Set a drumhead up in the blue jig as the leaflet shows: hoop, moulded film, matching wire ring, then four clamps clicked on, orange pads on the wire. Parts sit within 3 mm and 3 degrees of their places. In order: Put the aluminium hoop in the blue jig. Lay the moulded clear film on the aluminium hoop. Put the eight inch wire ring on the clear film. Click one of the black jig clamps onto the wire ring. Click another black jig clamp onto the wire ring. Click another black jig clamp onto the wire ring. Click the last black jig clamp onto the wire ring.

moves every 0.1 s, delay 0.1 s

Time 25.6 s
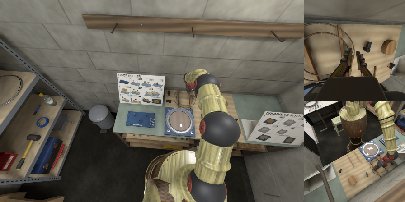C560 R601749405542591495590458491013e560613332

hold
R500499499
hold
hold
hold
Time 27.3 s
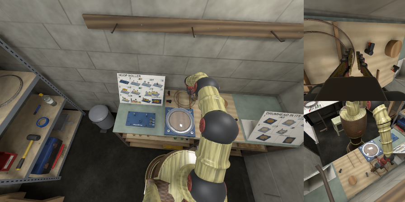C560 R604757404542591495590458491013e563620334

hold
R501499499500500500500
R501499498
hold
hold
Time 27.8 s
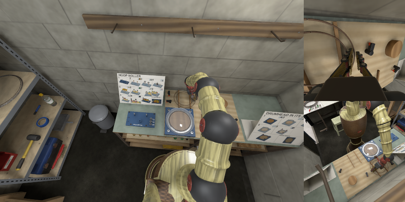C560 R604757404542591496590458491008e563620334

hold
hold
hold
hold
hold
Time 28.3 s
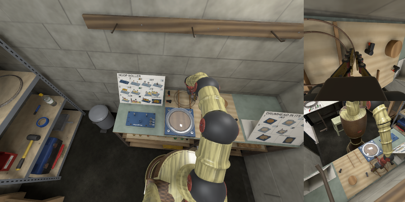C560 R604757404542591496590458491005e563620334

hold
R500491499
R500483498
R499476495
R498475488
R493474474
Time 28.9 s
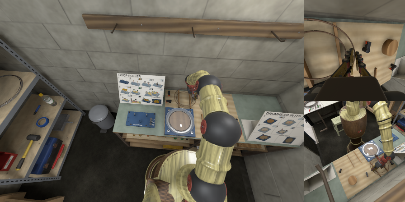C560 R604750403542591496590458491005e563614332

R488477460
R485485450e492473477
R484493446e492480475
R484498445
R485499445499500501500
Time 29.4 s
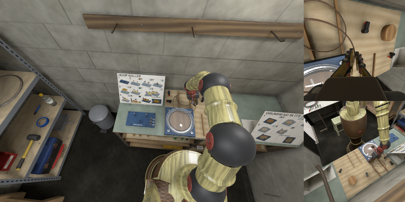C560 R597743381542591497590458491005e559598321

R485499445
R484499446
R485501450
R487504455
R491508467
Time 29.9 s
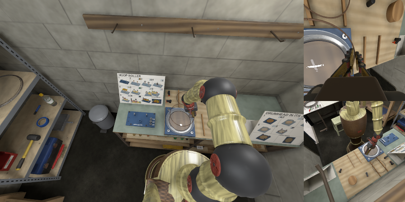C560 R588743354542591497590458491005e555589307

R495511479
R498508490
R499504496
hold
hold
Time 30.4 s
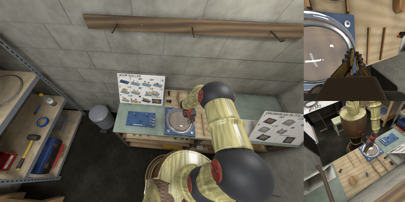C560 R586748346542591496590458491005e553590304

R501498499
hold
R501499499
hold
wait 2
R499501500501500498500
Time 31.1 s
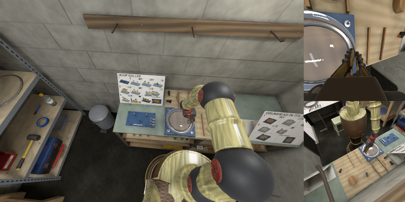C560 R586748346542591496590458491005e553591304

R497503501500500495500
R497503500500500495500
R499502500500500496500
R501501499
R501502499500500498500
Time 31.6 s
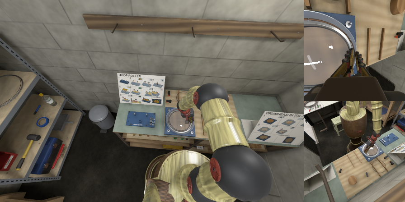C560 R585750347549587496587451491005e550595305

R500503499
R500504499500500499500
hold
hold
hold
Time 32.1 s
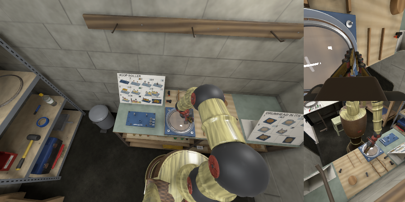C560 R585752347550586495586450491005e549597306

hold
R500498499500500500510
R500497499500500500508
hold
hold
hold
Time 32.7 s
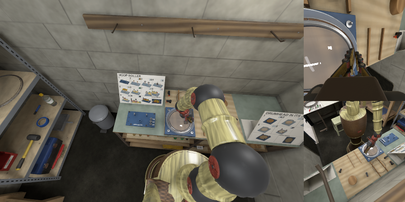C560 R585751347551586495586449491005e549597306

hold
hold
hold
hold
R502488499500501500526
R506477499
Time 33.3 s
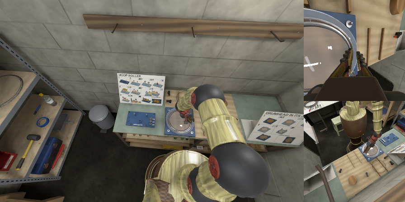C560 R585751347550586495586449491014e549597306

R520472500502504502500
R535474499502508504500
R547482500503511506500
R552491500503512507500
R554497500504514507500
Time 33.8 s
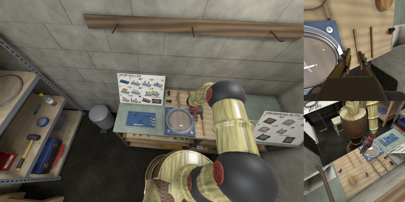C560 R601740347543590493587456478028e559587302

R553498501505515506500
R552498500506515506500
R552498499507515506500
R553498499507515506500
R553498500507515506500
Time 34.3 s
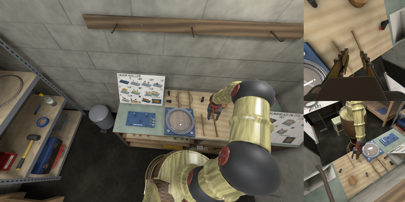C560 R629740347529595492582471450040e580586302

R553498501508515505500
R552499500508515504500
R552498500508515503500
R552498501508514503500
R552498501508513503500
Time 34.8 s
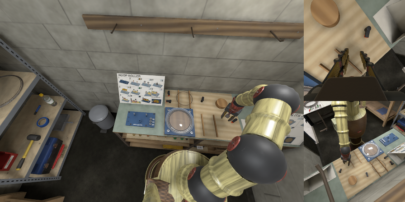C560 R657740348518598499566487426040e599589300

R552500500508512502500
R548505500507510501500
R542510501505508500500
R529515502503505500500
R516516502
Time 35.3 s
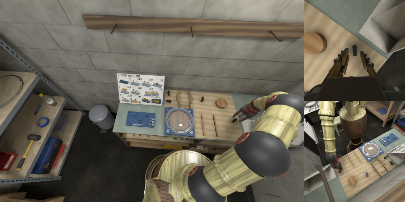C560 R682744349514599508551499414040e615598297

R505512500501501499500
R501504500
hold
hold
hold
